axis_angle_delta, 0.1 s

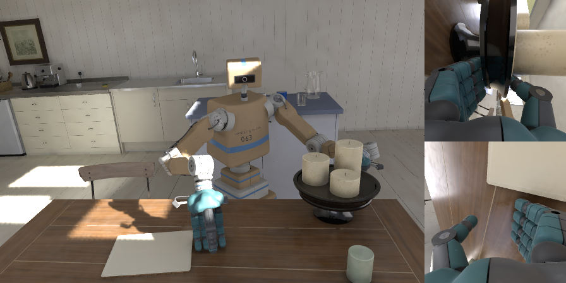R 639 -692 53, 47 -26 -84, -73 42 -54, 84, tips 0 -56 180, 43 53 183, 14 53 183, -14 53 183, -43 53 183. L 709 -70 117, 3 -100 -7, 2 -7 100, 46, tips 0 35 178, 43 -37 184, 14 -37 184, -14 -37 184, -43 -37 184. Camera 1375 -1186 736, -76 55 -34, 61 79 -7

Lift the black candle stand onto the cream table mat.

right position: -0.4 -0.5 0.0; rotation: 0.93 -0.36 0.09 0.5; gripper: 8.4; thumb: 0.0 0.0 0.0; index: 0.0 0.1 0.0; middle: 0.0 0.0 0.0; ring: 0.0 0.0 0.0; little: 0.0 0.0 0.0
left position: -0.1 0.0 0.2; rotation: -0.99 -0.15 -0.03 0.8; gripper: 3.1; thumb: 0.0 -2.1 -0.7; index: 0.0 1.3 -0.3; middle: 0.0 1.3 -0.3; ring: 0.0 1.3 -0.3; little: 0.0 1.4 -0.3
